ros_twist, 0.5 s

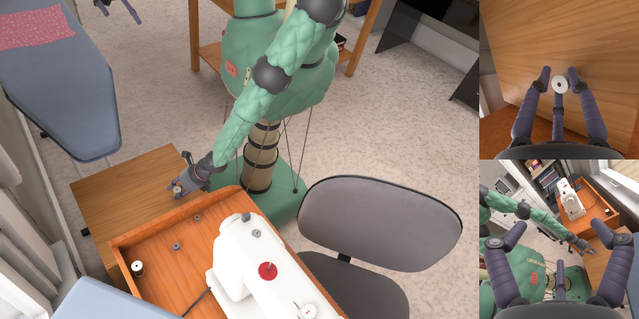R 497 -82 1205, -1 96 -27, 100 1 0, 102. L 510 119 633, 45 -40 -80, -87 -38 -30, 33. Camera 771 784 1629, -41 -51 -76, -82 56 7

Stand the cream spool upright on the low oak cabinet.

right_twist: {linear: {x: 0.000, y: 0.000, z: 0.000}, angular: {x: 0.00, y: 0.00, z: 0.00}}
right_gripper: {position: 0.102}
left_twist: {linear: {x: 0.001, y: -0.001, z: -0.002}, angular: {x: 0.00, y: 0.00, z: 0.00}}
left_gripper: {position: 0.051}
